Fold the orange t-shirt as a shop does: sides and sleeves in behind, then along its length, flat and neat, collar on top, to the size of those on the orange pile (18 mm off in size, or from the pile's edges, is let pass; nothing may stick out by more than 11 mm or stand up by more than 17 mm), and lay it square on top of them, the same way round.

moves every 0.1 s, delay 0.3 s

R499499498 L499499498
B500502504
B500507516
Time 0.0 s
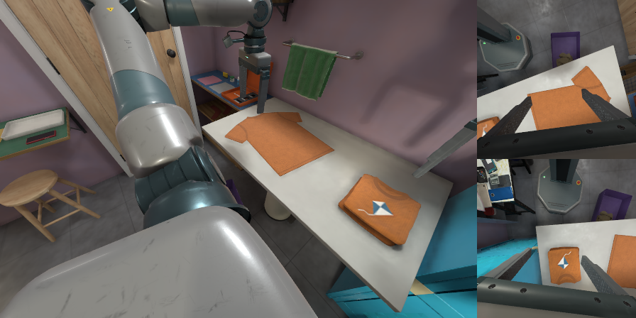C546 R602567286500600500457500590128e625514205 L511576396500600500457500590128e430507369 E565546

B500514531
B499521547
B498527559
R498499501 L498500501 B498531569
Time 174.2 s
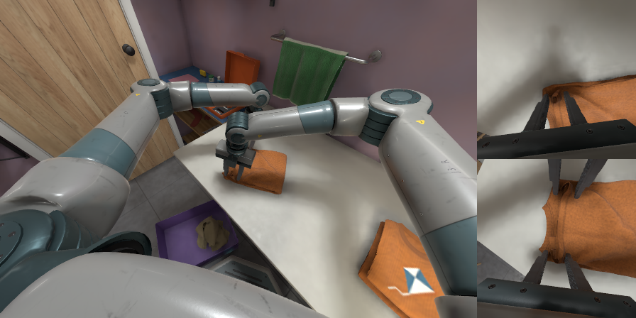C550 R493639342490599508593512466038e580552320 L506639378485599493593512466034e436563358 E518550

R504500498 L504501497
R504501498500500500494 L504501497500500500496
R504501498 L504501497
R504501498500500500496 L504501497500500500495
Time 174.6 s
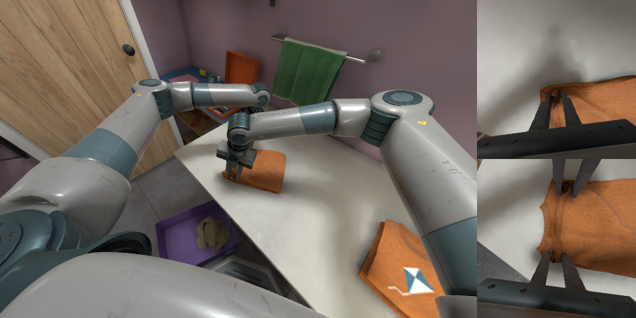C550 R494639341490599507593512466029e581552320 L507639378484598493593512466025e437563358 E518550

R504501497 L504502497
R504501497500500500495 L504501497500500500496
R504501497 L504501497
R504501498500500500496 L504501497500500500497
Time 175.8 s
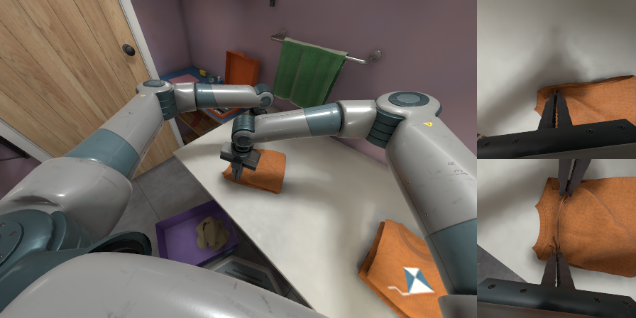C550 R497640340490599508593512466004e584552319 L510640377484599493593512466005e439564359 E518550

L501501498
hold
hold
L501502498
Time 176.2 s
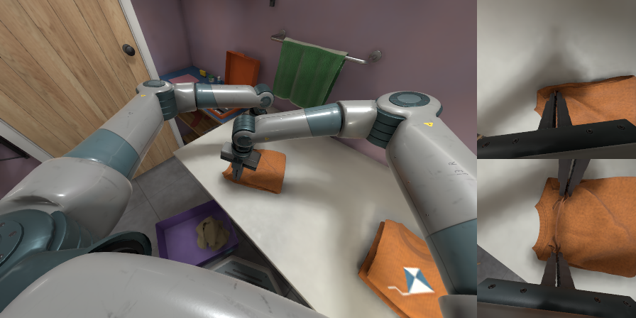C550 R497640340490599508593512466004e585552319 L510640377485599493593512466004e439564359 E518550

hold
hold
L501501499
hold
hold
hold
hold
hold
L501502498
hold
hold
hold
hold
L500501499
hold
hold
hold
hold
L501502498
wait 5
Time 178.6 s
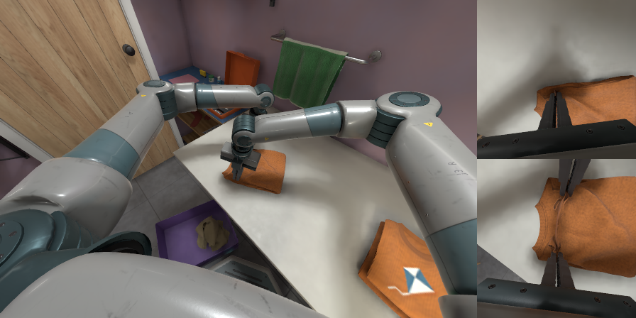C550 R497640340490599508593512466004e585552319 L510640377485599493593512466004e439564359 E518550

L500501499
hold
hold
hold
L501502498
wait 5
L500501499
hold
hold
hold
L501502498
hold
hold
hold
hold
L500501499
hold
hold
hold
R501500499 L501500498
R500498499499500499500 L501498498500500499500
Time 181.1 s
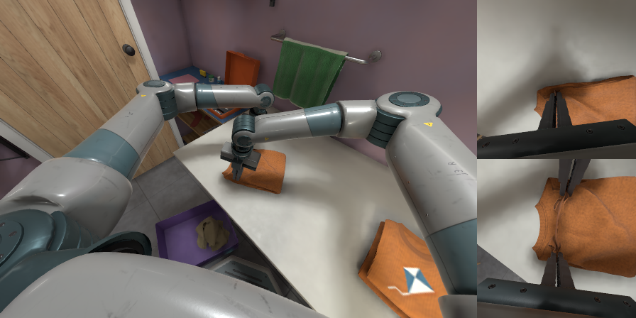C550 R497640340490599508593512466004e585552319 L510640377485599493593512466004e439564359 E518550

R500496499499500497500 L500497499499500498500
R499495499498500496500 L499495499499500496500
R498493500498500495500 L498493499498500495500
R498492500498500494500 L498492499498500494500
R497492500498500493500 L497492500498500493500
R497492501497500492500 L496492501497500492500
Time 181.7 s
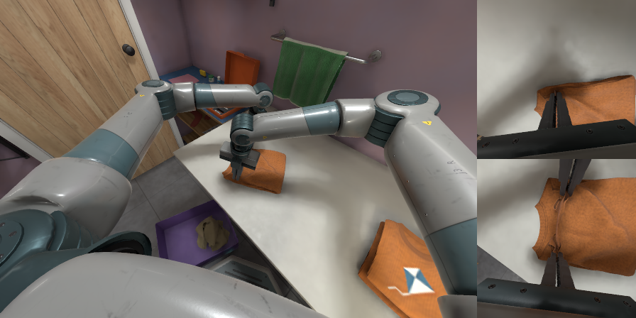C551 R497639340492599506594510466004e583551319 L510639377486599492593510466004e438564358 E518550

R495494501497500491500 L495493501496500491500
R494494502496500490500 L495494502495500490500
R493495501496500489500 L494495502495500490500
R493495501496500489500 L493496502495500489500
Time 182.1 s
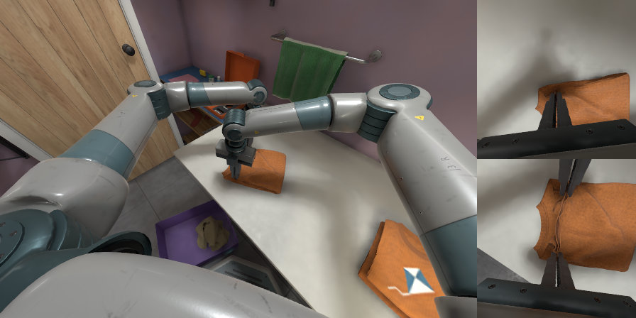C551 R496637340499600504594502466004e577549321 L509637377493599490594503466004e433564358 E518550

R494496501497500489500 L493496502496500489500
R494497501497500490500 L493497502496500490500
R495498501498500491500 L495497502497500491500
R495498500498500493500 L496498501497500493500
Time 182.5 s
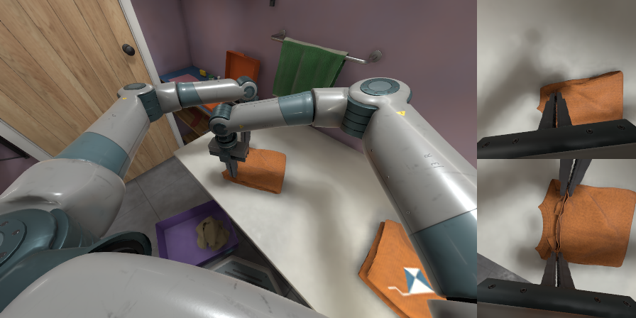C551 R494636341510599499594490466004e567547322 L507636378504599484593491466004e426565357 E518550

hold
hold
R500499499 L500499499
hold
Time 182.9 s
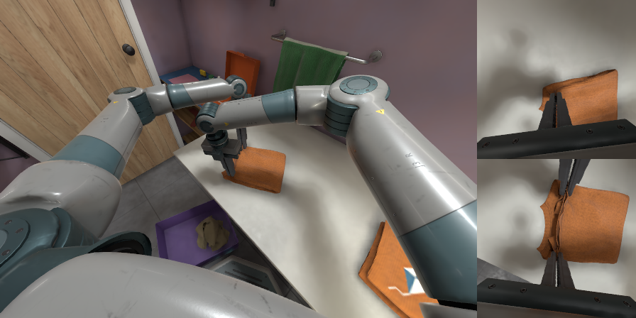C551 R492635342520598496592480467004e557546322 L505635379514597481592480466004e419567355 E518550

hold
hold
hold
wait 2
R499499500 L500498500
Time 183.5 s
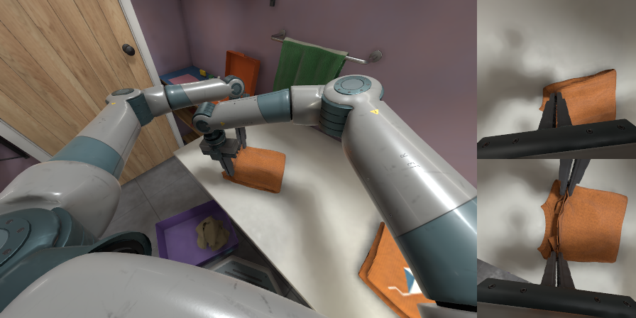C551 R492635342522597496592478467004e555546322 L505635379516597480592478466004e418568355 E518550

R498499501 L499498500
R497499502 L497498501499499499500
R496499502 L496499502
R495499503 L495499502
R494500503 L496500503500500500500
R493500503 L495500503
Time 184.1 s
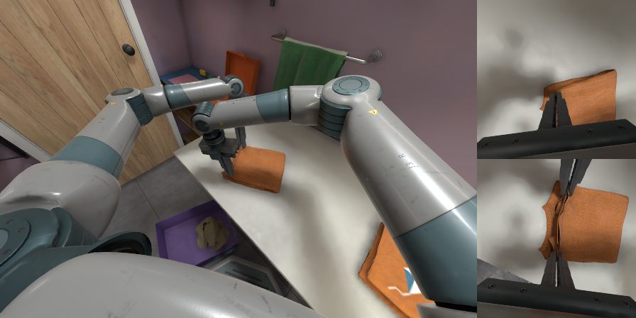C551 R491635342522597496592478467004e555546322 L504635379516597479592478467004e418568355 E518550

R493501503 L495501503
R494502503 L495502502
R495503503 L496502502
R496503502 L497502501
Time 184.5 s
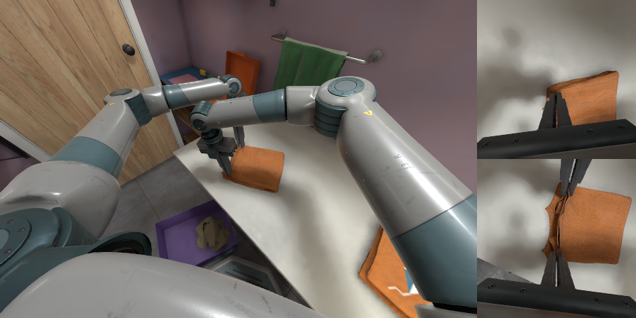C551 R489635344522597495592478467004e553547322 L503635381516596479592477467004e417568354 E518550

R497502502 L498501501
hold
hold
hold
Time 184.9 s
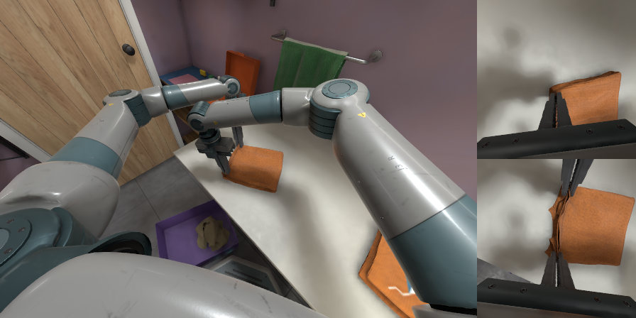C551 R487636345522597495592478467004e550548322 L501636382516596479592477467004e416568354 E518550

R500499499
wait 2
R499499499500500500506 L499499499499501501510
R497499499500500501514 L498500500498501502514
R496500500501500501500 L496500500498501503500
R495500501501500502508 L495500501499501503508
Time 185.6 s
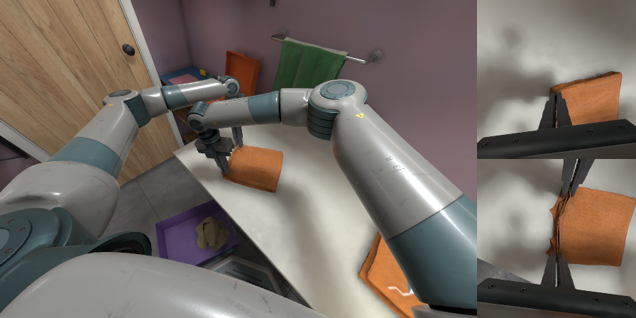C551 R487637345522597496592478467004e550548322 L501636382516596479592477467004e416569354 E518550

R495501501 L495500500
R494500501501500502500 L494500501501500503500
R493500501501500503500 L493500501501500503500
R492500502502500504500 L491500502502500504500
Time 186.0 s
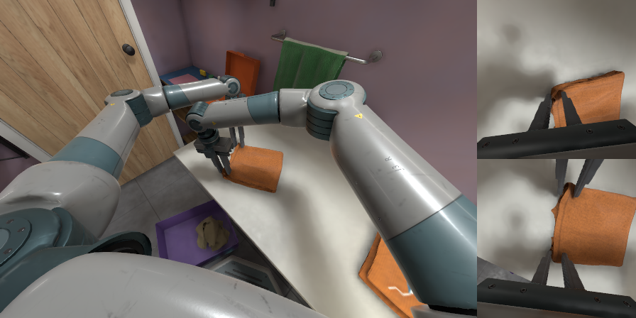C551 R485637346521598496592479467026e549549322 L500637382514596477592479467026e417568354 E518550

R490500503502500505500 L490500503502500505500
R488500504502500506500 L488500504502500506500e503492502
R485500504503500507500 L485500505503500507500e503493502
R483499505503500507500 L483500505503500507500e500493501
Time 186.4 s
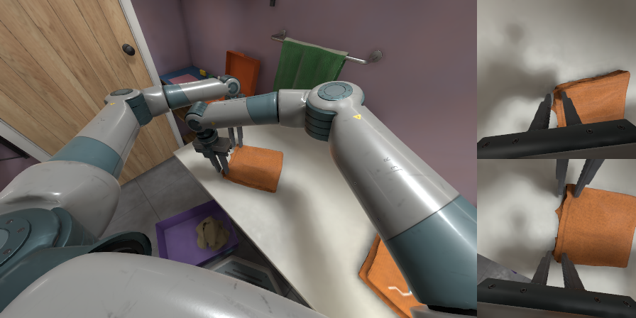C551 R483637346519598497592482467026e549549322 L498637383511597478592482466026e417568354 E518550

R482498505503500507500 L482498505503500507500
R482494505502500507500 L483494505502500506500
R486488504502500506500 L485488505502500506500
R490482503502500505500 L489482503502500505500
